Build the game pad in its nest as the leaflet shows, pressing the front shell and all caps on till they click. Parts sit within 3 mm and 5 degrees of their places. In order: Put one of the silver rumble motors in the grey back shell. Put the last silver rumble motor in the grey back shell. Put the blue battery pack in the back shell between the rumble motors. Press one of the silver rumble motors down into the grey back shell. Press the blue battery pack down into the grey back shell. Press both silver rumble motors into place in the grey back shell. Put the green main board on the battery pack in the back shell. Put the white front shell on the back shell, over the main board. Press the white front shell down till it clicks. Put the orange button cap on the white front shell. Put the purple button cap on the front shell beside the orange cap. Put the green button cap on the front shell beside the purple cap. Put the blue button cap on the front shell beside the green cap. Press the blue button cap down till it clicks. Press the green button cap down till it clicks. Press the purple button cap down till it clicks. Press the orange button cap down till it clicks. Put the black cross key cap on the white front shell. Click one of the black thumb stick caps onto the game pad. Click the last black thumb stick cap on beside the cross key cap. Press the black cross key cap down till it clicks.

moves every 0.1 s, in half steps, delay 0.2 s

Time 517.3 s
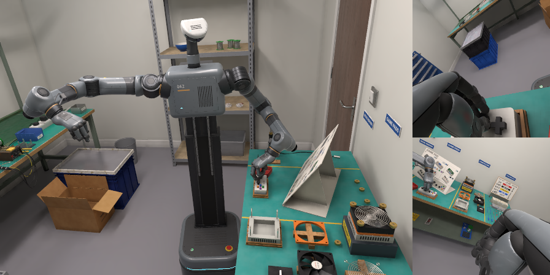C526 R370622511516598511588491454000t524544580i524548624m506544575r487540567e353591597 L550714564495600498595505532007t516465623i525441624m506441624r486457557e569653653

Lt500501500i500498500m500498500
Lt500502500i500498500m500498500
L500500500t500505500i500495500m500495500r500501502
L500488500t501506500i501494500m500494500r500501505
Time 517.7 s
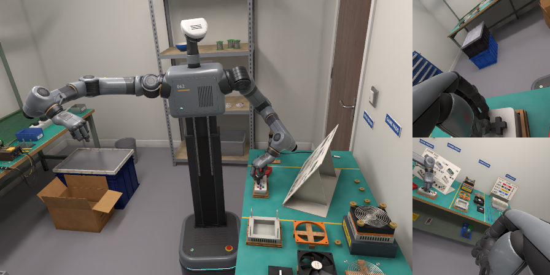C526 R370622510516598512588491454000t524544580i524548624m506544575r487540567e353591597 L550714564495600498595505532012t516467623i525439624m506438624r486457557e569653653

R498500501 L499472498t501506501i500496500m500496500r500501505
L494460497m500499501r500501505
L490458494t500501501r500501505
L487464493t500499500r500501504
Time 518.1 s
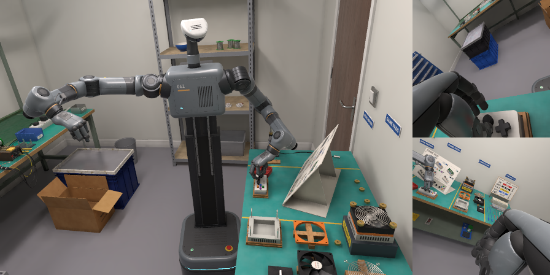C526 R370622511516598511588491454000t524544580i524548624m506544575r487540567e353591597 L550709564495600498595505532023t517473623i525434624m506434624r487458562e571652654

L489474492r500501503
L493486495
hold
hold
